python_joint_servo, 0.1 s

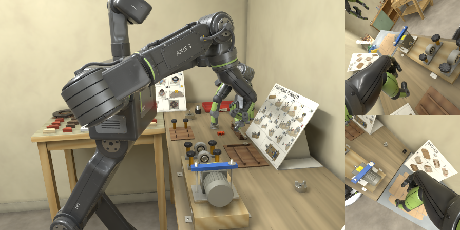R joints 125 68 -97 111 104 -94 27, 386 -301 1168, -33 -10 -94, 90 27 -34, 26, tips 15 18 124, 15 75 126, 7 44 74, -10 40 66, -22 39 60. L joints 101 50 -106 106 122 -51 -57, 431 119 1005, 10 -3 -99, 14 99 -1, 19, tips 16 -23 106, 17 -70 107, 7 -43 74, -10 -40 66, -21 -39 59. Torso joints 450. Base. Camera 399 -996 1407, -20 94 -29, 98 19 -5
right.servo_j([2.184, 1.192, -1.689, 1.938, 1.810, -1.644, 0.475])
right.gripper.move(0.026)
right.move_thumb(0.015, 0.018, 0.124)
right.move_index(0.015, 0.075, 0.126)
right.move_middle(0.007, 0.044, 0.074)
right.move_ring(-0.010, 0.040, 0.066)
right.move_little(-0.022, 0.039, 0.060)
left.servo_j([1.771, 0.874, -1.859, 1.853, 2.136, -0.898, -0.992])
left.gripper.move(0.019)
left.move_thumb(0.016, -0.023, 0.106)
left.move_index(0.017, -0.070, 0.107)
left.move_middle(0.007, -0.043, 0.074)
left.move_ring(-0.010, -0.040, 0.066)
left.move_little(-0.021, -0.039, 0.059)
torso.move(0.450)
base.move(0.000, 0.000, 0.000)

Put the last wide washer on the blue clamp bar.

right.servo_j([2.182, 1.193, -1.691, 1.941, 1.808, -1.640, 0.475])
right.move_thumb(0.015, 0.019, 0.124)
right.move_middle(0.007, 0.044, 0.073)
right.move_ring(-0.010, 0.040, 0.065)
right.move_little(-0.021, 0.039, 0.060)
left.servo_j([1.766, 0.994, -1.883, 1.854, 2.116, -0.897, -0.975])
left.move_thumb(0.016, -0.022, 0.106)
left.move_ring(-0.010, -0.041, 0.065)
left.move_little(-0.022, -0.039, 0.059)
torso.move(0.453)
